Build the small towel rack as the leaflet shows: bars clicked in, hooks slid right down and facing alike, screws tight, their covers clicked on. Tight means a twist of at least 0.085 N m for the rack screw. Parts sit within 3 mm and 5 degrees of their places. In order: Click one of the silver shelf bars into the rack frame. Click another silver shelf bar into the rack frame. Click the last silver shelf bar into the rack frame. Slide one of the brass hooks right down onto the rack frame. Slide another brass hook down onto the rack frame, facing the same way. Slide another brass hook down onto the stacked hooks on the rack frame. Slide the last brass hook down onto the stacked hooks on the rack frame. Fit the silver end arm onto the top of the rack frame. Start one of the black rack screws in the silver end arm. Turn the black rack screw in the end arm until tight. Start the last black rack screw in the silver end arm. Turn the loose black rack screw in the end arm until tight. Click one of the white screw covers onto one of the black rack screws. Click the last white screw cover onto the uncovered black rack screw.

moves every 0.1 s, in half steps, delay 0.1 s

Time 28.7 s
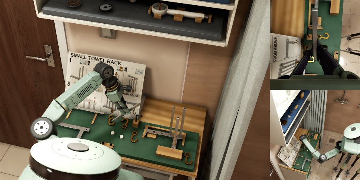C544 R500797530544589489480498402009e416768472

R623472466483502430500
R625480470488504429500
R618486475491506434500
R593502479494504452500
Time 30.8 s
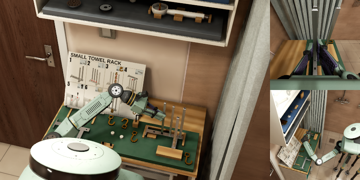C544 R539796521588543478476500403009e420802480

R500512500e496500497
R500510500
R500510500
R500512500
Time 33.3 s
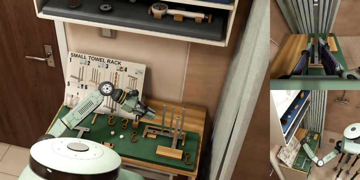C544 R525797525585550483477505403018e415801476

R390512551548484551500e455408456
R388516552548482555500e456406448
R386520552545480556500
R384524554541476556500
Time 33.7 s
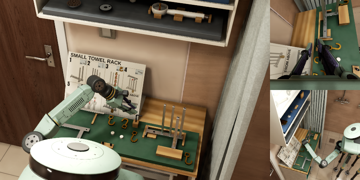C544 R502800536562577513482530406018e406784467

R384524554535474555500
R384526552526476553500
R384526550512482549500
R385528546489490541500
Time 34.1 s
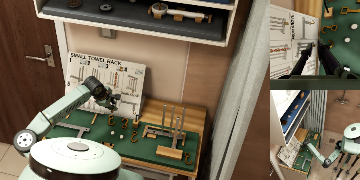C544 R478806546526588539482544412018e401770458

R385530544468496533500
R398530540453500525500
R405528535444504521500
R433520523455504515500
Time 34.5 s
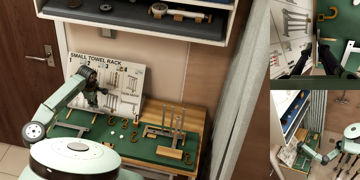C544 R454811555505598517477517404018e408765464

R468510511474502508500
hold
hold
R500502500
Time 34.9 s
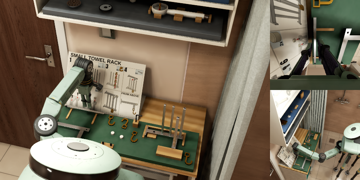C544 R448813557500600500475500403018e417765473

hold
hold
R502500500
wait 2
R500502500501500504500
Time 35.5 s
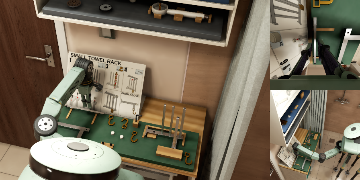C544 R448813557500600500475500403018e417765473

R498516500506500523500
R498530502511500544500
R500538502515500555500
R498538502514500551500
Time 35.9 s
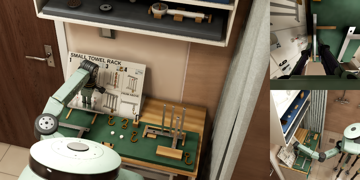C544 R447816557484599504475500403018e419763473

R498538500509500532500
R500536500504500515500
R500528500
R500514500500500502500
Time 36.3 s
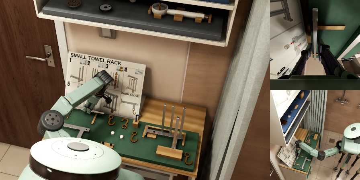C544 R447824557460591510475500403018e423761475

hold
R500500500500500500482
hold
R500500500
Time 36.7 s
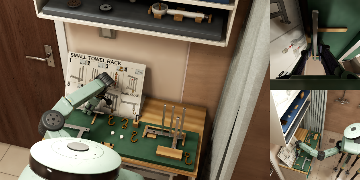C544 R447826557459591510475500403018e423762476

hold
hold
hold
hold
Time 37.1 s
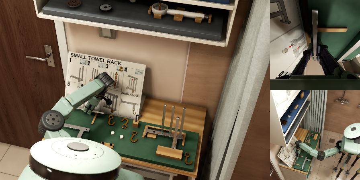C544 R447826557459591510475500403010e423762476

hold
hold
hold
R502472498500500498500
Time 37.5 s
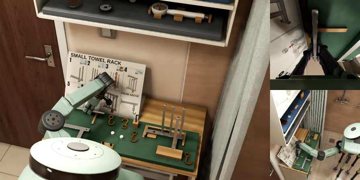C544 R447826557459591510475500403009e423762476

R511444494499500494500
R547432475496498477500
R584438457489498458500
R611438446485498445500
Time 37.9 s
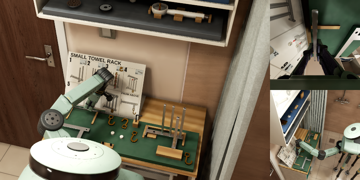C544 R451817555465593509476501403009e423759474

R615440442484498439500
R619438441483496434500
R619438441479496430500
R619438445480498428500
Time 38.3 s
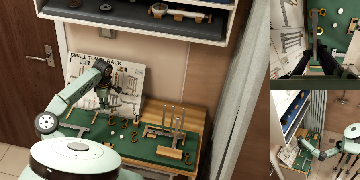C544 R474805544506600499478501403009e419760472

R621438445478498425500
R622450447478500423500
R624466452480502424500
R627486454483504420500
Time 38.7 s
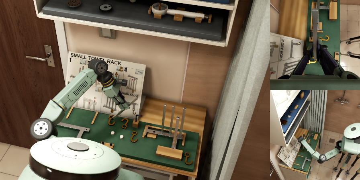C544 R499792533554583487479498402009e415772473

R620500461486504427500
R598514470489502445500e505610507
R564518482495500471500
R534516490498500488500
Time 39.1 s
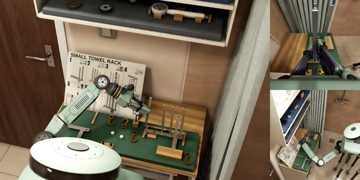C544 R523792525585547478476500403009e414796475

R517510495
hold
hold
hold
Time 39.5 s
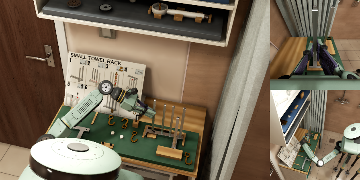C544 R527794523588542478475500403009e415800476

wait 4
R502502500
R506504499
R508506499
R509506497
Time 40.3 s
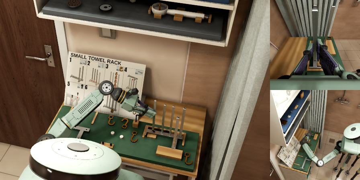C544 R528794523588543478476500403009e415800476

R506508499
R504510499
R500510500
R500510500
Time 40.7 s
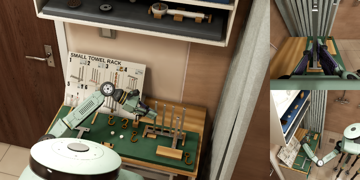C544 R529796523588543478476500403009e416801476

R500512500
R500512500
R500512500
R500516500
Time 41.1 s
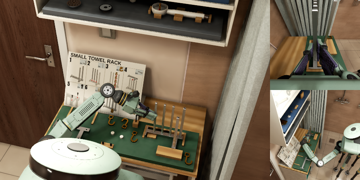C544 R529798523588542478476501403009e415803476

R500520500
R502524500
R502524500
R502502502500500500500
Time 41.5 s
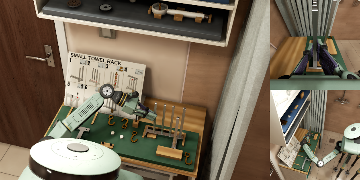C544 R529798523589541478476501403009e415804476

R502502502500500502500
hold
hold
R500502502500500502500
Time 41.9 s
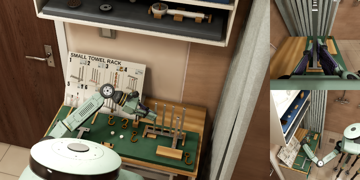C544 R529798523588541478476501403009e415804476

hold
R500502500500500502513
hold
hold
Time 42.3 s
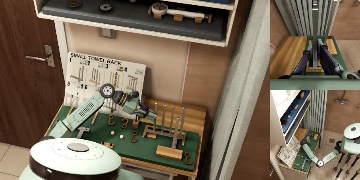C544 R529799523588542478476500403014e415804476

R500500500
hold
hold
R468494509500500502500
R434490519497498506522
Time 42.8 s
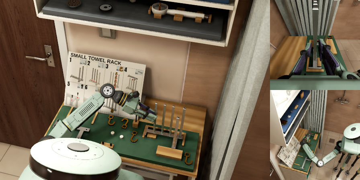C544 R529799523588542478476500403022e415803476

R420492529485494518500
R428502532472488534500
R437512536463482549500
R441518539460476558500
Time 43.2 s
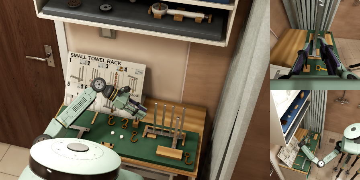C544 R515798528583550477481488403037e412796474

R443522537461468562500
R446528533465464565500
R450532530471462564500
R455534529475458565500e547418510
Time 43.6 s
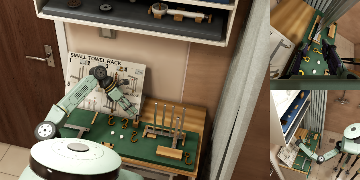C544 R503802536562574475512459409044e418777477

R465536525484456562500e547426508
R474538522487452563500
R487540516494450560500e551456513
R500540514500448559500e548476516
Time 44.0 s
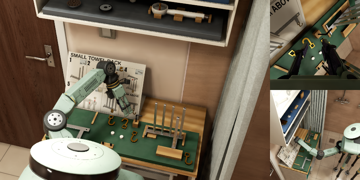C544 R495809541532592477557462427044e428763479

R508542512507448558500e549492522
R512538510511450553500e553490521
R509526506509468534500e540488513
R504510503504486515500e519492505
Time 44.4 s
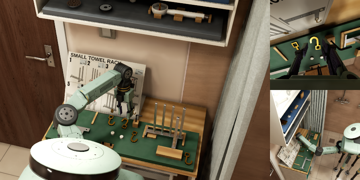C544 R496818544500599486589493454044e438759483

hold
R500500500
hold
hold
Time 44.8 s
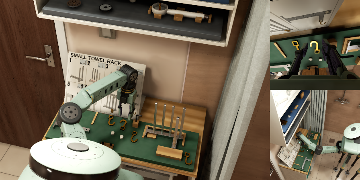C544 R496819544494599487592500460044e440758484

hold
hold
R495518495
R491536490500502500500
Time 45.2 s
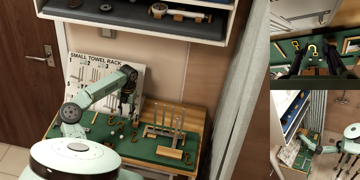C544 R496819544494599487592500460044e440758484

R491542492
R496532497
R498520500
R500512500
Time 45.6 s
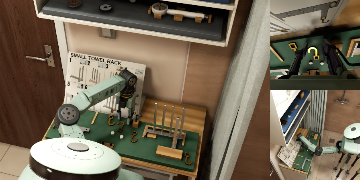C544 R495826543494599487591500459044e438761484

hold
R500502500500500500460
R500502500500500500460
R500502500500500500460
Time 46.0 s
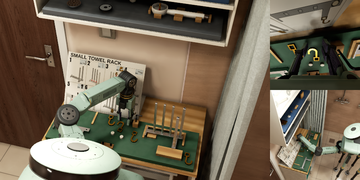C544 R495827543494599487591500459044e437761484

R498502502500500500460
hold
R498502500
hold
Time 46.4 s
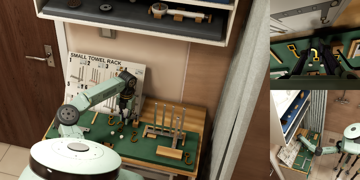C544 R495828543495599487591499459017e437762484

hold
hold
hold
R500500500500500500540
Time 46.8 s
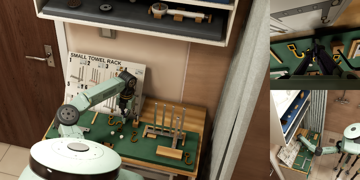C544 R495828542495599487591500459000e437762484

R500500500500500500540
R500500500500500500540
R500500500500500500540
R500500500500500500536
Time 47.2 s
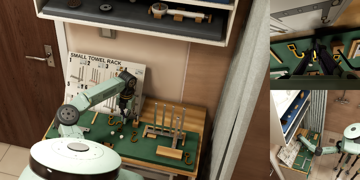C544 R495828542495599487591500459008e437762484

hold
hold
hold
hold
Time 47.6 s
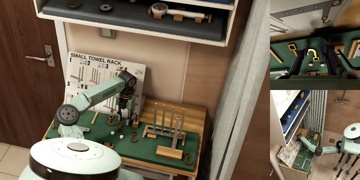C544 R495827543495599487591500459042e437761484

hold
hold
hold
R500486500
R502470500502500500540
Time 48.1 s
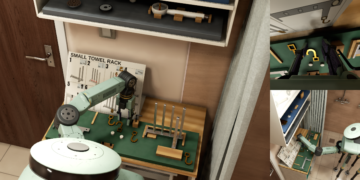C544 R495827542495599487591500459044e437762484

R504450503509500497540e489494492
R505438507517500493540e474496486
R508418513531500487540e455498476
R512410514537502482534e450498471
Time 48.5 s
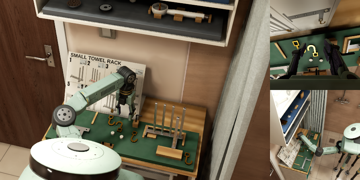C544 R496817543498600496591500459060e435760482

R509434510529502487500e463508482
R503472505513500494500e483514495
R501496504
hold
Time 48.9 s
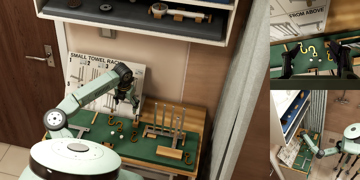C544 R497805545506599513591500458090e428761478

hold
hold
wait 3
R492478464525498496510e445502464
R482452428550496492500e397502424
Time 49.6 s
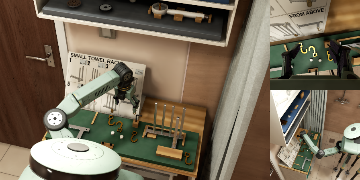C544 R497805545506599513591500458090e428761478

R472432400562494490500e386492396
R471428392561494490500e397488386
R472428386550496490500
R471426382534496493500
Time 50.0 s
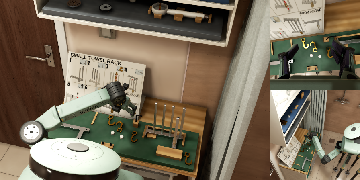C544 R493793527510586550593510464100e407760459

R471426380517496495500
R471428380505496495500
R471432384498498489500
R471432384491500482500
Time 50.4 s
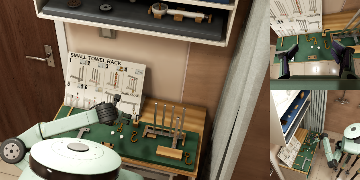C544 R487778503512575565594512469100e396758440

R477448407491500482500e475516445
R488472451494500489500e488506465
Re498498488
hold
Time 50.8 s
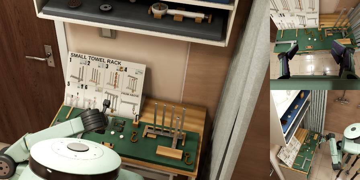C544 R482767484520576562595501469100e391761429

R500500500
hold
hold
hold
